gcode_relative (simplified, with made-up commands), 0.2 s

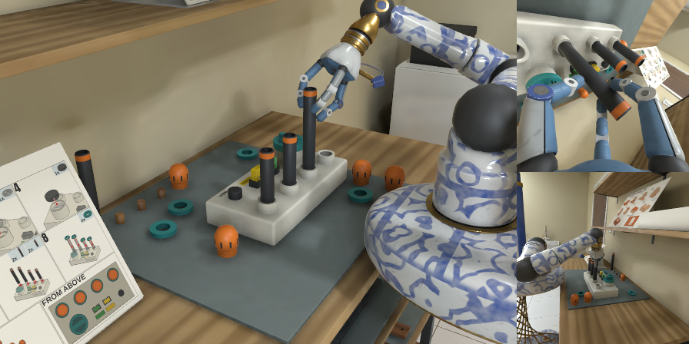R 425 -85 1048, 25 67 -70, 24 66 72, 39, tips 0 -39 147, 20 9 149, -19 9 149. Base. Camera -78 880 1433, 50 -74 -45, -84 -55 -2

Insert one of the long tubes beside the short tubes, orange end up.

G91 G1 X0.1 Y0.2 Z-4.7 A0.0 B0.0 C0.0 S24.0
